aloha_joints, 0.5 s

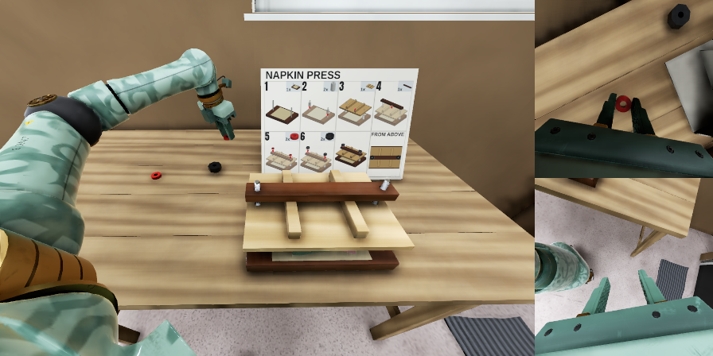R joints 145 101 -84 141 155 -117 20, 363 -341 148, 34 25 -91, 87 -45 20, 50. L joints 118 68 -90 80 121 -101 40, 619 480 66, 26 -2 -96, -7 -100 0, 27. Torso joints 142. Base. Head 34 41. Camera 233 48 359, 62 43 -66, 57 -82 0
[2.063, 1.182, -1.562, 1.404, 2.115, -1.769, 0.703, 0.24, 2.525, 1.768, -1.468, 2.455, 2.701, -2.048, 0.350, 0.46, 0.142, 0.000, 0.000, 0.000, 0.601, 0.720]

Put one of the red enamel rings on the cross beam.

[2.175, 1.348, -1.531, 1.755, 2.265, -1.964, 0.915, 0.00, 2.525, 1.768, -1.467, 2.456, 2.701, -2.048, 0.350, 0.46, 0.142, 0.000, 0.000, 0.000, 0.598, 0.721]
